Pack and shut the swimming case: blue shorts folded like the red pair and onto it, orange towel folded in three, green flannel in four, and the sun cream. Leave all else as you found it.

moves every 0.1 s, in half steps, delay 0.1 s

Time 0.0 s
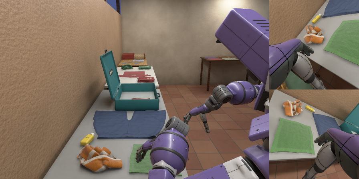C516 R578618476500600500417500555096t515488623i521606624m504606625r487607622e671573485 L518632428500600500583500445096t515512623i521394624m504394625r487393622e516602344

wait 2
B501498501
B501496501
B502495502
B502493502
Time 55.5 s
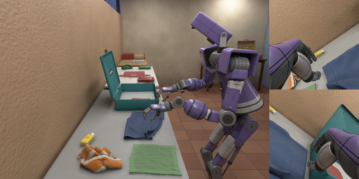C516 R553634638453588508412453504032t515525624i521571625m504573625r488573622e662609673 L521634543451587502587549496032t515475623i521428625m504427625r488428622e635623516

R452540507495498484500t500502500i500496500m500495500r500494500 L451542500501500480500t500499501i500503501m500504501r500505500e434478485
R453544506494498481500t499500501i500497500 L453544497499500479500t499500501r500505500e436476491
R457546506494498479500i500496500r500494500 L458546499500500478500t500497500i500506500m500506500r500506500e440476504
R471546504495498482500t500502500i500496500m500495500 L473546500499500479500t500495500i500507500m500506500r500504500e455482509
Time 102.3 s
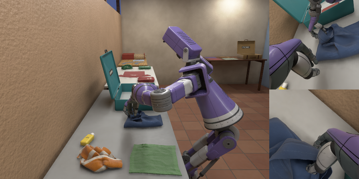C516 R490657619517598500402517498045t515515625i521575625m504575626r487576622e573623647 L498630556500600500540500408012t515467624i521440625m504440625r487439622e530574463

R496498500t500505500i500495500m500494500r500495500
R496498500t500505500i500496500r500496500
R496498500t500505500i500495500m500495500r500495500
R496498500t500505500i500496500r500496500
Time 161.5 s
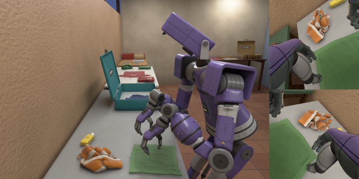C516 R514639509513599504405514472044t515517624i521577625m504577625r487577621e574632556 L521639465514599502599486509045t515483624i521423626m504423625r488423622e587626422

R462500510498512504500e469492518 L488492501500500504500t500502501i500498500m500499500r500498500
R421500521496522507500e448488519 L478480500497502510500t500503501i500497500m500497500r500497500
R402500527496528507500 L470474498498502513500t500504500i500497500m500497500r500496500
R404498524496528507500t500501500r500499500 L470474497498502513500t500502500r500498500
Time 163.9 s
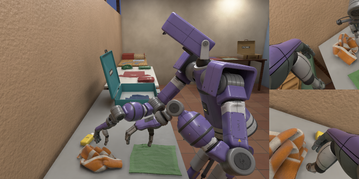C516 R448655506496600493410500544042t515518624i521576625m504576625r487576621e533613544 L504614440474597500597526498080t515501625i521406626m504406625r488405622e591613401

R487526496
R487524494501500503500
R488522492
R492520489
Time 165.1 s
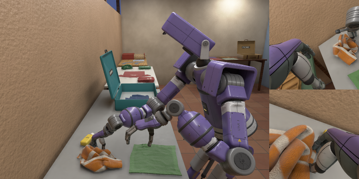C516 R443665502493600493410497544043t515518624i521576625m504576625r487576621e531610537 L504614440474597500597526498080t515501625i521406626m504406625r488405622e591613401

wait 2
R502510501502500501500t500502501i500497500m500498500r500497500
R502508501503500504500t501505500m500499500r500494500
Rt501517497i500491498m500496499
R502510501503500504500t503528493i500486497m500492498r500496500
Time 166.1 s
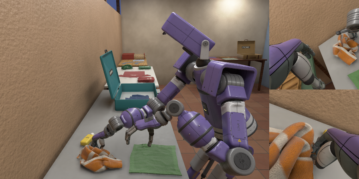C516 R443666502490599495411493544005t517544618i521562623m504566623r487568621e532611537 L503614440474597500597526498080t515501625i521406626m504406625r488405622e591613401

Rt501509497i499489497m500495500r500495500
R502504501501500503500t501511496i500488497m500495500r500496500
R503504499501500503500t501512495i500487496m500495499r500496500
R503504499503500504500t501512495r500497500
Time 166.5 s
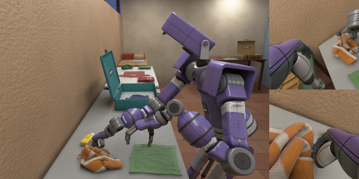C516 R443666502488599496411491544001t517544619i520561624m504560623r487562622e533612537 L504614440474597500597526498080t515501625i521406626m504406625r488405622e591613401

R502506501503500504500t501512494i499485495m500496499r500497500
Rt501512495r500497500
R502504501501502503500t501513495
Ri500484495r500498500
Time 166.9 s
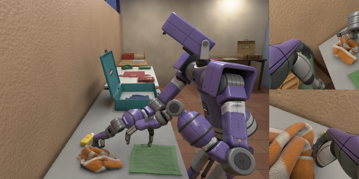C516 R443666502485599497411488544000t516546619i520561625m504555622r487557622e533612537 L504614440474597500597526498080t515501625i521406626m504406625r488405622e591613401

R502506501502500501500t502513494i500483494m500498500r500498500
Rt502513494r500498500
Rt502513494i499483494m500497500r500498500
hold
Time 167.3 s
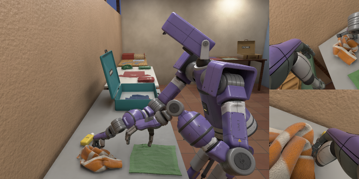C516 R443666501483599498411486544000t516548620i522560625m504553622r487555622e534613537 L504614440474597500597526498080t515501625i521406626m504406625r488405622e591613401

Rt502514494i498482494r500499500
Ri497482493m500497499r500498500
R501504503t502515493i497481492
R503500508r500498500
R504498515i500480492m501497499
R505494518503500499500
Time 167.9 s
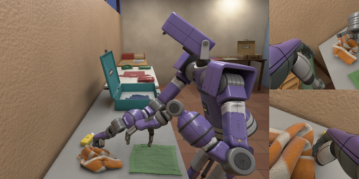C516 R443665501483599498411486544000t515549620i520560626m504552622r487552622e534613538 L504614440474597500597526498080t515501625i521406626m504406625r488405622e591613401

R507490517
R508486515503500499500i498486494
R508484515504498502500m500496499
R507480517505496504500
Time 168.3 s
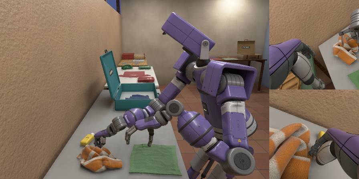C516 R445663505484599500411486544000t515551619i523554625m504552623r487551622e535614541 L503614440474597500597526498080t515501625i521406626m504406625r488405622e591613401

R511476519505496504500t500491505i498497501m500499502r500496500
R511474519505494504500m500498502
R511474519505494504500t500494504i499494499m500498501e506506534
R511474519505496504500t501502500i499492497m500499499r500502500
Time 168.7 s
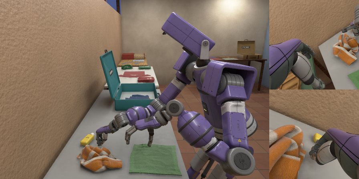C516 R447658509481598502410481540000t515547622i521555627m504551625r487548622e537617547 L503614440474597500597526498080t515501625i521406626m504406625r488405622e591613401

R510476516505496504500t501500500i499494498m500500499r500503500
R505486507i499494498
R501496503t500498500i500494498
Ri500495498
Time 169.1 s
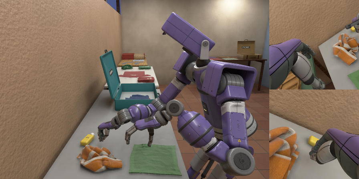C516 R448654512477597504410477537000t515547623i521554626m504550625r487550622e538617552 L503614440474597500597526498080t515501625i521406626m504406625r488405622e591613401

R495504496499502497500
R485512486498504490500
R476520477496504485500
R472522475495504482500t500498500i500496499
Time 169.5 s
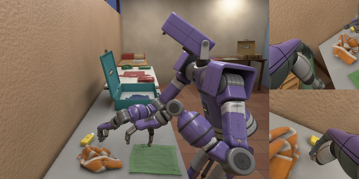C516 R447655511481598504410481538000t515546622i522554626m504550624r487550622e537616549 L504614440474597500597526498080t515501625i521406626m504406625r488405622e591613401

R474522476496506480500m500500501
R477522480495508478500
R482522482496506480500
R489518486499504488500i499497499
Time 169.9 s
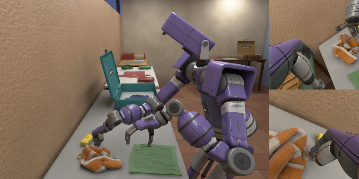C516 R443659507493600502409493542000t515545622i522553626m504550625r487550622e529609538 L503614440474597500597526498080t515501625i521406626m504406625r488405622e591613401

R496516489502502496500
R497514492504500500500t501508497i499492497m500498498r500496500
R496514494504500500500t502518492i498486494m500495497
R497510496t503522489i498483492m500494496
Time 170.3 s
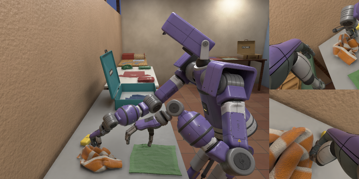C516 R441664504501600502410500544000t515545622i522553626m504549625r487550622e526604532 L504614440474597500597526498080t515501625i521406626m504406625r488405622e591613401

R500510500t503521490
R504508506i500482492m501494497
R505506512
R508506520i503480492
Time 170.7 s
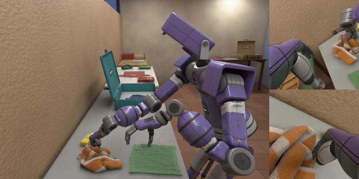C516 R441665503501600503410500544000t513548621i516554626m503549624r487547622e526603531 L504614440474597500597526498080t515501625i521406626m504406625r488405622e591613401

R512504526
R513504529
R515504528
R516504526
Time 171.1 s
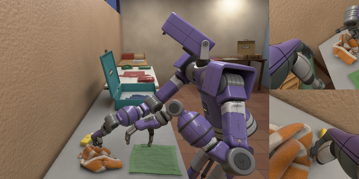C516 R443665508501600503410499544000t514549621i523551626m503549624r487547622e528607536 L504614440474597500597526498080t515501625i521406626m504406625r488405622e591613401

R517504529501500498500
R517504529
R519504529
R519504529
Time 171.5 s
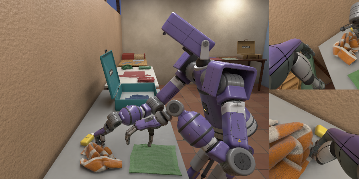C516 R446665513501600503410500544000t514549621i523551626m503549624r487547622e531612542 L504614440474597500597526498080t515501625i521406626m504406625r488405622e591613401

R518502527t504517492i496485493m501495497r500501500
R516496521498500499500t503506497i497492496m501500498r500505500
R513488515497500501500t501492502i496503499m500505500r500508500
R508476506497500501500t500480504i497515501m500510500r500514500
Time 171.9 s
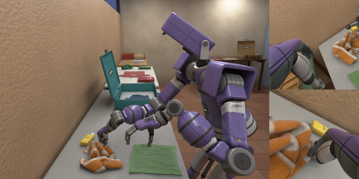C516 R450665518501600503410500544000t515552620i525546624m503550624r487548622e535615548 L503614440474597500597526498080t515501625i521406626m504406625r488405622e591613401

R506470501497500501500t501484504i499508501m500506501r500507500e499498515
R504468497497500501500t501479505i501512502m500510502r500509500
R503476499t500486502i500509501m500509501r500507500
R500488500
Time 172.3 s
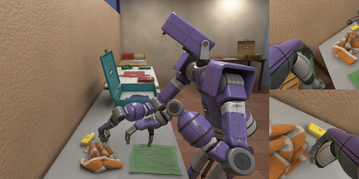C516 R451660519500600501410500544004t514538623i522558625m503558625r487559622e536615551 L503614440474597500597526498080t515501625i521406626m504406625r488405622e591613401

Rt501496501i499503500m501503500
Rt501499500
Rt501500500
R503490499499494502500t500499500i500502500m500502500r500502500
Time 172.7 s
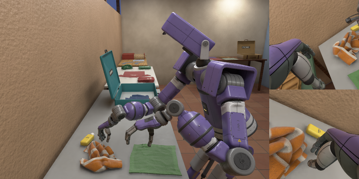C516 R451658519500600500410500544023t515528625i521565626m504565625r487566622e535615551 L503614440474597500597526498080t515501625i521406626m504406625r488405622e591613401

R504472497499480502500 L499498502
R505458498500470500500t500497500i500503500m500503500r500503500 L498496504
R504454497501468498500 L496494507
R504456497500468500500t500496500i500503500m500503500r500503500 L496494509
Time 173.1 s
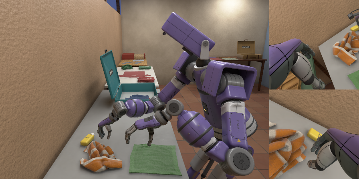C516 R452652519500600500406500533026t515527624i521567626m504568625r487568622e536615555 L503614440474597500597526498080t515501625i521406626m504406625r488405622e591613401

R501460498498468499500 L495492511
R500464500498468499500t500497500i500503500m500503500r500503500 L496492513
R497466501500466500500 L494490513
R497474501501466498500t500498500i500502500m500502500r500503500 L494490513501502503500
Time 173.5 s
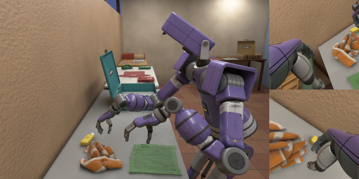C516 R452643518500600500400500506034t515523624i521571626m504571625r487571622e535613562 L502612443474597500597526498080t515501625i521406626m504406625r488405622e587614402

R493478496501468498500m500502500 L494488513501504503500
R489482495501468498500t500497500i500502500m500502500r500502500 L495488515501504503500
R485484495499468497500 L494486517500502504500
R482484496499468497500i500502500m500502500r500502500 L491484518500502504500
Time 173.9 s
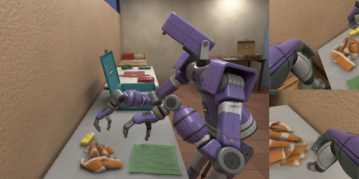C516 R451638517501600501401501484037t514521624i521573626m504573625r487574622e532609566 L501609445472596501596528496080t515501625i521406626m504406625r488405622e584614404

R477484493501468498500 L489482522500504504500
R473484491501468498500t501498500i500502500m500502500r500502500 L489480523
R471484490501468498500 L489476523501504503500
R471486490501468498500t500497500i500502500m500502500r500502500 L488476525501504503500
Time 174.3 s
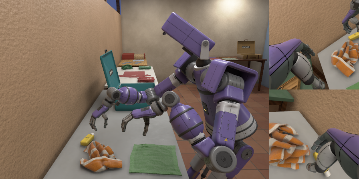C516 R445635516503600502409503458042t515519624i521575626m504576625r487576622e527604566 L498605451469595502595531494080t515501625i521406626m504406625r488405622e578614406

R470486489501468498500t500498500 L487474527500502504500
R465488489501466498500t500498500i500502500m500502500r500502500 L487472531500502504500
R463488489501466498500 L487472531500504504500
R471490490501474498500 L489478523
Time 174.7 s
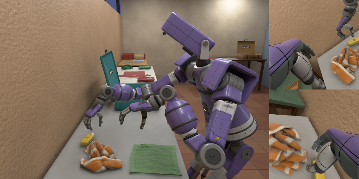C516 R438632514504600503423505437046t515516624i521577626m504578625r487578622e520596561 L496599457467594503594534492080t515501625i521406626m504406625r488405622e570614410

R487494496500488500500 L495488511
hold
hold
hold
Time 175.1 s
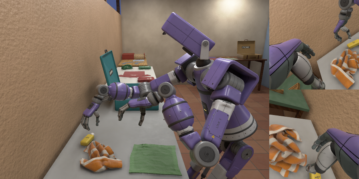C516 R435631513504600504429505430047t515516624i521578626m504578625r487579622e516591557 L495597459466594503594534491080t515501625i521406626m504406625r488405622e565613413

hold
B501502501
B503504502
B504506504
L498502499 B504507505
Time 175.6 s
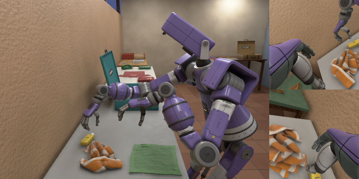C516 R435631512504600504429505430047t515516624i521578626m504578625r487579622e516591556 L495597459466594503594534491080t515501625i521406626m504406625r488405622e565613412

B505508505
B505508504
B504507504
B503506503
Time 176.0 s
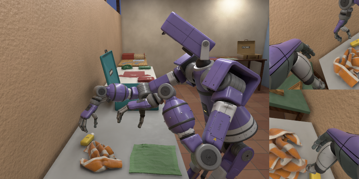C516 R434631506504600504430505429047t515516624i521578626m504578625r487579622e514591552 L493597453466594503594534492080t515501625i521406626m504406625r488405622e565613408

B502504502
hold
hold
hold
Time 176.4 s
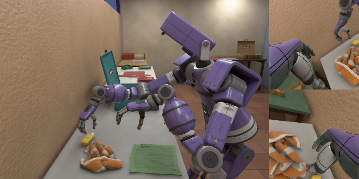C516 R433631502504600504430505429047t515516624i521578626m504578625r487579622e513591549 L493597450466594503594534493080t515501625i521406626m504406625r488405622e565613405

hold
hold
hold
hold
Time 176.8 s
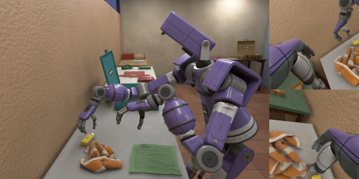C516 R433631503504600504430505429047t515516624i521578626m504578625r487579622e513591549 L493597451466594502594534493080t515501625i521406626m504406625r488405622e565613406

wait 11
R500510500e501512498 L500510500e500510504
R502530501501500498500e501536494 L500528500501500498500e498534513
R504548500e499558493 L500544500e494554517
R501548498e498564495 L500546500e492560516
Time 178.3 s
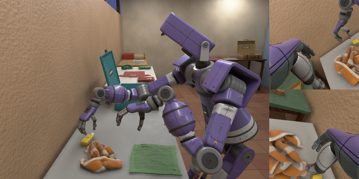C516 R433634503504600504430506429047t515516624i521578626m504578625r487579622e513595549 L493600451467594503594534493080t515501625i521406626m504406625r488405622e566616407

R498540499e497560496 L500540500e488556514
R497524501499500502500e496552498 L500528500499500502500e481550515
R497510501e497534496 Le484532514
R498498499 L500500500499500502500
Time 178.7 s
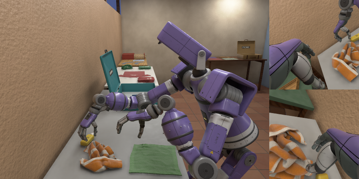C516 R433643503504600504430506429047t515516624i521578626m504578625r487579622e513608548 L493609451467594503594534493080t515501625i521406626m504406625r488405622e564628410

R498494499
R500502500500500500500
hold
hold
